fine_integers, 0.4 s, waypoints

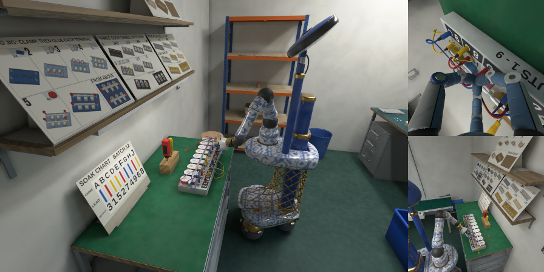R 421 194 77, 62 -57 -54, 39 82 -41, 1, tips 0 -8 133, 6 4 129, -7 7 134. Base. Camera 176 1577 837, 22 -87 -43, -97 -24 0
42146,19392,7681,2511,22178,-7139,110,0,-831,13328,643,362,12925,-719,690,13390,0,0,0

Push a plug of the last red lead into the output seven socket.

41952,19343,7281,2563,22777,-6720,0,0,-35,12829,247,159,12725,280,-110,12593,-1,2,1
